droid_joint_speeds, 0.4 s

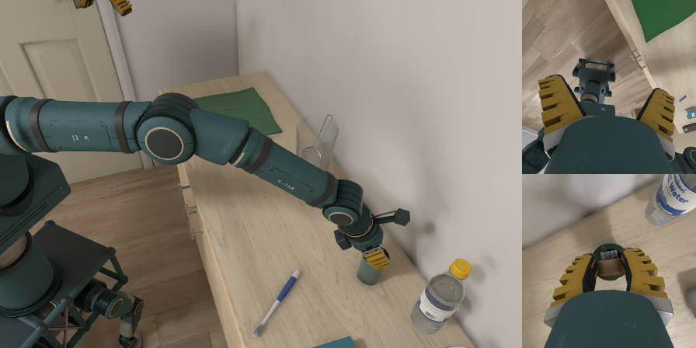R joints 65 62 -15 42 20 28 -21, 335 -901 97, 25 -46 -85, -88 -48 0, 35. L joints -41 40 -8 78 -12 73 39, 529 -93 420, 0 0 -100, 0 -100 0, 87. Torso joints 115. Camera -207 -864 790, 66 30 -69, 42 -91 1

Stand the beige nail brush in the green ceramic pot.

[0.00, 0.00, 0.00, 0.00, 0.00, 0.00, 0.00, 0.44, 0.00, 0.00, 0.00, 0.00, 0.00, 0.00, 0.00, 0.00, 0.000]
